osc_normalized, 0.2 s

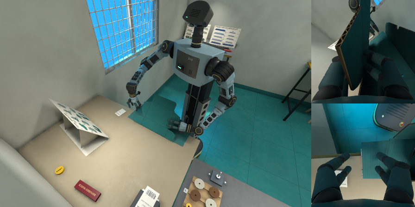R 415 -261 845, 0 0 -100, -33 95 0, 59, tips 18 -38 131, 19 38 131, -19 38 131, -19 -38 131. L 310 84 883, 55 -84 0, -59 -38 -71, 0, tips 19 6 130, 19 -7 130, -19 -7 130, -19 6 130. Base. Camera 811 592 1711, -44 -60 -67, -80 60 0

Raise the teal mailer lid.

[0.000, 0.000, 0.000, 0.000, 0.000, 0.000, -0.07, 0.000, 0.000, 0.000, 0.000, 0.000, 0.000, 0.000, 0.000, 0.000, 0.000, 0.000, 0.000, 0.113, 0.039, 0.085, -0.107, 0.311, -0.001, 1.00, 0.000, 0.000, 0.000, 0.000, 0.000, 0.000, 0.000, 0.000, 0.000, 0.000, 0.000, 0.000, 0.000, 0.000, 0.000]
